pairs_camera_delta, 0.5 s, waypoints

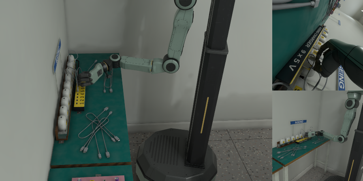R -351 -63 1921, -99 14 6, 2 57 -82, 0, tips 23 46 129, 28 63 132, 8 54 76, -14 51 68. Base. Camera 1114, 4 -83 -56

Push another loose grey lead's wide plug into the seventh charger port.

position x=+0 y=-25 z=-17 rotation rx=+0.1 ry=+0.0 rz=+0.1 thumb thumb_x=+1 thumb_y=+10 thumb_z=-4 index index_x=+0 index_y=-10 index_z=-6 middle middle_x=+0 middle_y=+0 middle_z=+0 ring ring_x=+0 ring_y=+0 ring_z=+0 | base forward=+0 left=+0 turn_left=+0.0
